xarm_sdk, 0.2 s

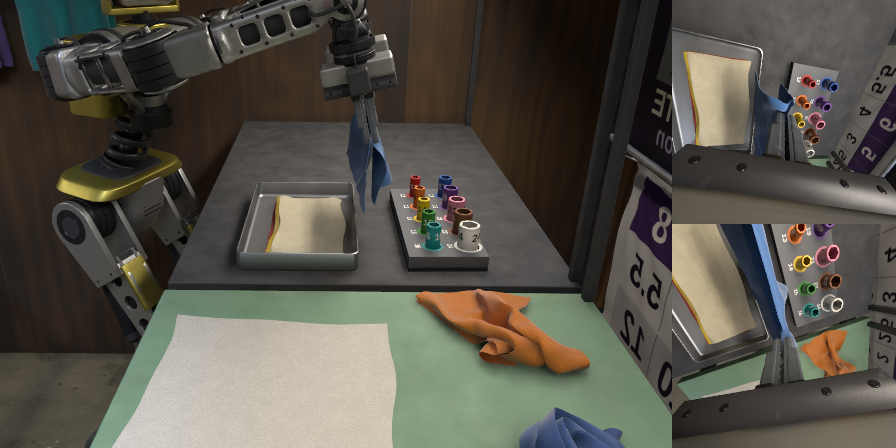R 617 -161 214, 20 9 -97, 89 40 22, 2. L 545 4 213, 20 10 -97, 89 39 23, 2. Base. Camera 975 -1064 507, -38 82 -42, 91 42 1
right.set_servo_cartesian([616.8, -160.8, 214.4, 167.1, 0.0, 114.0])
right.set_gripper_position(17)
left.set_servo_cartesian([544.8, 4.0, 212.5, 167.0, -0.3, 113.8])
left.set_gripper_position(17)
base.move(0.0, 0.0, 0.0)

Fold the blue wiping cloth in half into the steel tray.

right.set_servo_cartesian([616.9, -161.1, 214.5, 167.1, 0.1, 114.0])
right.set_gripper_position(18)
left.set_servo_cartesian([545.0, 4.1, 212.5, 167.0, -0.3, 113.8])
left.set_gripper_position(0)
base.move(-0.1, 0.0, 0.0)
